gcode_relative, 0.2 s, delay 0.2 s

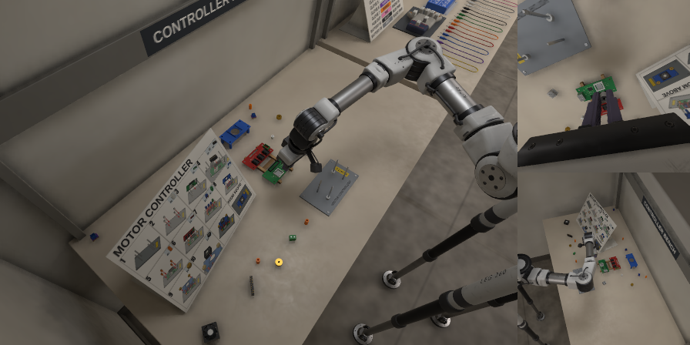R 714 152 134, 19 -2 -98, 15 99 1, 11. Base. Camera 460 652 900, 33 -45 -83, -78 -62 2

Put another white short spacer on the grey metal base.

G91 G1 X-20.7 Y-9.7 Z2.8 A0.0 B0.2 C-7.9 S0.0
